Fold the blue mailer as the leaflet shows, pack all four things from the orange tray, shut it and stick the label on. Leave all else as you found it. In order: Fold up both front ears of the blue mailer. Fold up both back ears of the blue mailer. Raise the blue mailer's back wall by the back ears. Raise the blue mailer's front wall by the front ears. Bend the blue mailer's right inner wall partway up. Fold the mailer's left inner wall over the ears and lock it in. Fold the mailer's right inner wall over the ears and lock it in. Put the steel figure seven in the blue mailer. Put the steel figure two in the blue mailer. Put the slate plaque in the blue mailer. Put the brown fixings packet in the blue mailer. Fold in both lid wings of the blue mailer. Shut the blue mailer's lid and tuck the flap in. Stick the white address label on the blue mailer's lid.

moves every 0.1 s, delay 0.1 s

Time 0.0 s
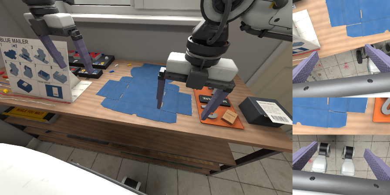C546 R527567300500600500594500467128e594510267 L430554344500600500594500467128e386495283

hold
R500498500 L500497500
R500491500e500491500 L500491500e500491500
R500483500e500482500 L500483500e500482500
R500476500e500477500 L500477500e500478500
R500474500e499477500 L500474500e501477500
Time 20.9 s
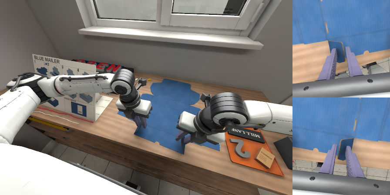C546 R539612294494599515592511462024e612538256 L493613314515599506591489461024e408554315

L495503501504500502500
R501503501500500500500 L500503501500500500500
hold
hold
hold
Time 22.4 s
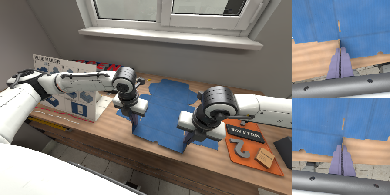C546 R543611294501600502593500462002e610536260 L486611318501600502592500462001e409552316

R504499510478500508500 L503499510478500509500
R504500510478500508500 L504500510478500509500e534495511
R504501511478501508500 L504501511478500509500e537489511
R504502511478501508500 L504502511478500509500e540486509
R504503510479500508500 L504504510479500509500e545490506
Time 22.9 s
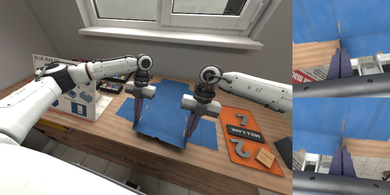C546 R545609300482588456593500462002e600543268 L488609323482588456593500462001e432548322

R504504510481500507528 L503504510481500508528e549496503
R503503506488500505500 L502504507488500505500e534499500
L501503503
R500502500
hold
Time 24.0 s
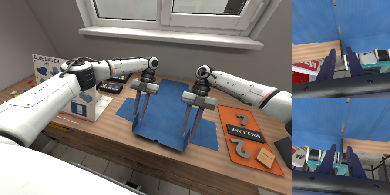C546 R548610306478582447592500462030e592545273 L490610329478582447593500462029e444543323

R532501545529501491500 L508500555527499487500
R538506543524501494500 L502506558521499488500
R542509542520501497500 L497509560518499488500
R543510540519501498500e516497488 L495510559516499488500e486500500
R543511539518501498500 L494510558515499489500
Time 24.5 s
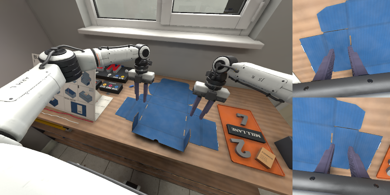C546 R569613329488599488592507461037e602539266 L492613361501599483593493463036e435538323

R541509536517501498500 L495510554513499490500
R525506522511500499500 L497507534508499494500
R509502508 L499503512504500498500
hold
hold
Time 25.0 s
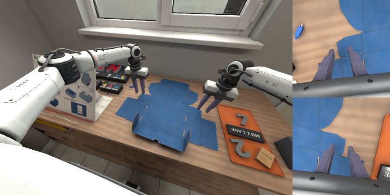C546 R580616339490599504592511463037e606541263 L491616376510599496592489462036e434541323

hold
hold
R498512499 L501512498
R496523499 L501523498
R496523500498500496500 L501522498
R497514502497500493500 L503512499
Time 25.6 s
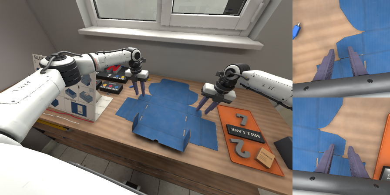C546 R579622338490599504592510462037e604544265 L491622375510599496592489462036e434544323

R497506501498500494500 L505504498
L507502497
R499505500 L509502497
L508501497
L506496498
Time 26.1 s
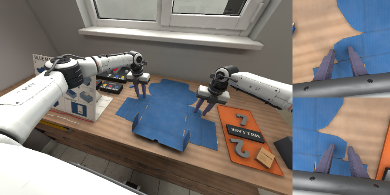C546 R579624339497600502592503462036e601543267 L493623375509600497592490462037e436545323

L506488498499500498500
L508479497497500493500e492491500
L511474496495501488500e488491499
L518473494494501486500
L524474491495500486500
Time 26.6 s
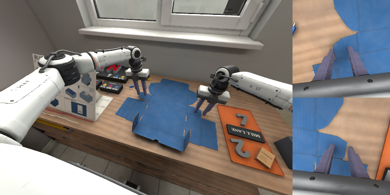C546 R579623339497600502592503462036e602543267 L494616374516598493591482463037e433541323

L531481488495500488500
L536490486495501489500
L540501484496501491500
L539513485497501494500
L535526486
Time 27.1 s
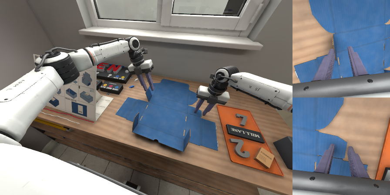C545 R579624340497600502592503462037e601544268 L510603368536592486585462465036e436541324

L528534489499500499500
L525530492e512511499
R499504500 L519523494
L511522496
L506518498
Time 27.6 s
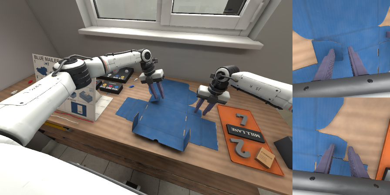C546 R579623339497600502592503462036e601543267 L523617362537592485585460465036e442547323

L502510500
hold
hold
R496503501501500505500
R494501502502500508500
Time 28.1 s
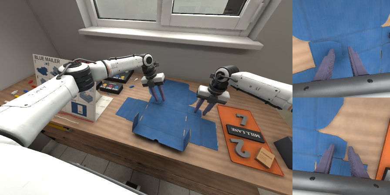C545 R579623339497600502592504462036e602544267 L524619362537592485585460465036e443548323

R494501503502500506500
R493500503
R494496503
R493488503501500502500
R491479503503500506500
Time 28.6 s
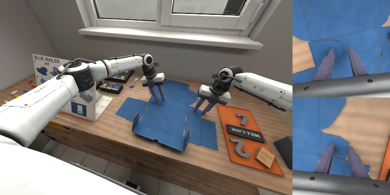C546 R577622340491600504592510462037e603543266 L524619362537592485585460465036e443548323

R489474504504500511500
R483473507505500514500
R476474509505500515500
R469481512505499513500
R464490514504499511500
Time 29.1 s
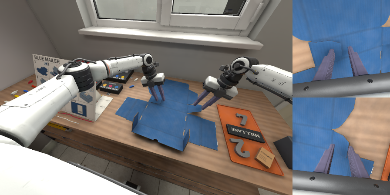C545 R571608343473596512588529463037e607541263 L524619362537592485585461465036e443548323

R461501516503499509500
R462514515502500507500
R467526513501500504500 L502506499
R473534511
R475528512
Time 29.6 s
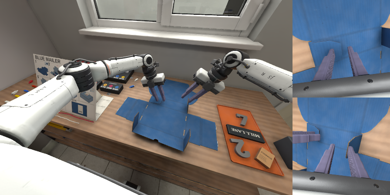C546 R554609349463592514585539464037e599545269 L524619362537592485585460465036e443548323

R481523509
R489520505
R495514503
R498507501
hold
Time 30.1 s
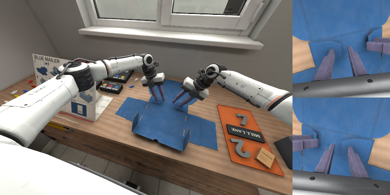C546 R546619353463592515584540465037e594549271 L524619362537592485585461465036e443548323

hold
R510488497497500493497 L492490504502500506497
R521477494494500486495 L482477509505500513495
R528479494493500484500 L476476515506500516500
R530490494492500484500 L474488517506501518500
